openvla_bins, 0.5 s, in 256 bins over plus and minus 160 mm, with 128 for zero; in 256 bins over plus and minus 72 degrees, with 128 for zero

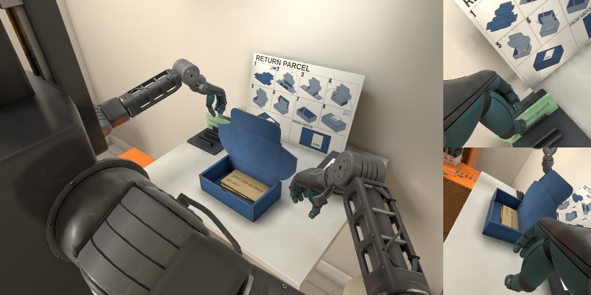R 207 146 779, 5 77 63, -44 -55 71, 41, tips 15 19 124, 21 75 126, 4 75 126, -13 75 122. L -18 -136 1207, 7 81 58, -74 43 -51, 17, tips 15 -32 123, 21 -63 125, 4 -65 125, -12 -65 121. Base. Camera 1525, -8 -81 -58

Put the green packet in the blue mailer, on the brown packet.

128 128 128 128 128 128 110 128 128 128 128 128 128 128 128 128 128 128 128 136 122 136 128 128 129 54 128 128 128 128 128 128 128 128 128 128 128 128 128 128 128
